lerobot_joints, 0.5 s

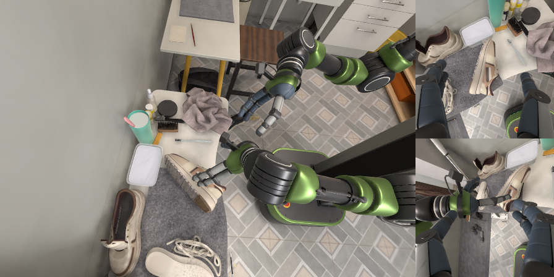R joints -10 9 104 76 -68 90, 598 42 973, 47 62 -63, 13 -76 -64, 100, tips 0 -59 146, 12 58 147, -12 58 147. L joints 0 22 83 41 -96 54, 685 126 862, 54 -13 -83, -49 -85 -18, 126, tips 0 75 145, 12 -74 147, -12 -74 147. Torso joints 598. Camera 753 314 1400, -8 -44 -90, -99 -6 12
{"right_j1.pos": -9.7, "right_j2.pos": 8.7, "right_j3.pos": 103.5, "right_j4.pos": 75.8, "right_j5.pos": -67.8, "right_j6.pos": 89.6, "right_grip.pos": 80, "right_thumb_x.pos": 0.0, "right_thumb_y.pos": -59.4, "right_thumb_z.pos": 145.7, "right_index_x.pos": 11.5, "right_index_y.pos": 58.0, "right_index_z.pos": 146.6, "right_middle_x.pos": -11.5, "right_middle_y.pos": 58.0, "right_middle_z.pos": 146.6, "left_j1.pos": -0.5, "left_j2.pos": 22.2, "left_j3.pos": 83.3, "left_j4.pos": 40.9, "left_j5.pos": -95.8, "left_j6.pos": 54.1, "left_grip.pos": 100, "left_thumb_x.pos": 0.0, "left_thumb_y.pos": 75.2, "left_thumb_z.pos": 145.4, "left_index_x.pos": 11.5, "left_index_y.pos": -74.1, "left_index_z.pos": 146.5, "left_middle_x.pos": -11.5, "left_middle_y.pos": -74.1, "left_middle_z.pos": 146.5, "t1.pos": 597.7}

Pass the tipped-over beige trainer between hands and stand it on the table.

{"right_j1.pos": -9.7, "right_j2.pos": 8.6, "right_j3.pos": 103.1, "right_j4.pos": 75.9, "right_j5.pos": -67.6, "right_j6.pos": 89.1, "right_grip.pos": 80, "right_thumb_x.pos": 0.0, "right_thumb_y.pos": -59.2, "right_thumb_z.pos": 145.5, "right_index_x.pos": 11.5, "right_index_y.pos": 58.4, "right_index_z.pos": 146.6, "right_middle_x.pos": -11.5, "right_middle_y.pos": 58.4, "right_middle_z.pos": 146.6, "left_j1.pos": -0.4, "left_j2.pos": 22.2, "left_j3.pos": 82.9, "left_j4.pos": 40.9, "left_j5.pos": -95.5, "left_j6.pos": 53.8, "left_grip.pos": 100, "left_thumb_x.pos": 0.0, "left_thumb_y.pos": 75.2, "left_thumb_z.pos": 145.4, "left_index_x.pos": 11.5, "left_index_y.pos": -74.1, "left_index_z.pos": 146.5, "left_middle_x.pos": -11.5, "left_middle_y.pos": -74.1, "left_middle_z.pos": 146.5, "t1.pos": 545.3}
